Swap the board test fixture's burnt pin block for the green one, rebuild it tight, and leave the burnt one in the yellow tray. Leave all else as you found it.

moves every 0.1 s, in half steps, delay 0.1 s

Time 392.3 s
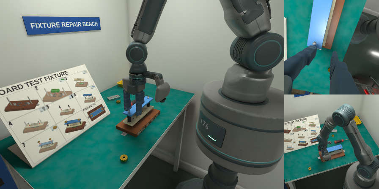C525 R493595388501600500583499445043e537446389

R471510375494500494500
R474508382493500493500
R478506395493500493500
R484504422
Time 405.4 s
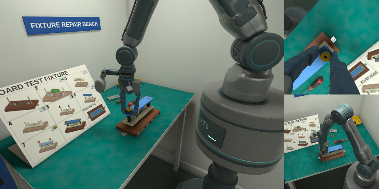C525 R480599405493600499402493482038e531451400

R515498485501384498500
R517498489500384500500
R519498493501384498500
R522498496503384500500
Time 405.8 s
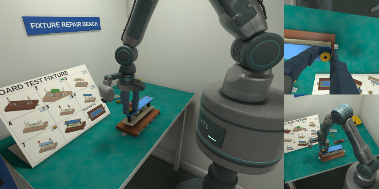C525 R483599402497600495448494415038e531451400

R520498499503384501500
R521498503502384500500
R518498507502386500500
R517498509502386500500
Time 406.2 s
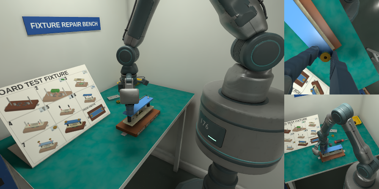C525 R487599403501600496529496404038e532451400

R514496512504384502500
R512496515503384502500
R507498516501384501500
R503500517503386501500
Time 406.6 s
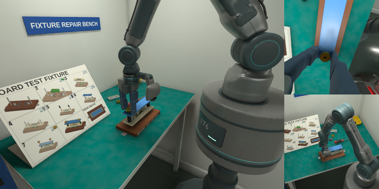C525 R489599406502600499590497457038e532450401

R500498517503386501500
R498498516502384502500
R495498514500384502500
R493498510499386502500
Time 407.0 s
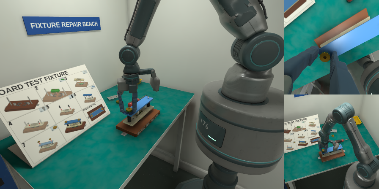C525 R488599409502600501592498539038e532451402

R491496504501400503500
R494496498500422503500
R496498495500452503500
R499498498500480500500
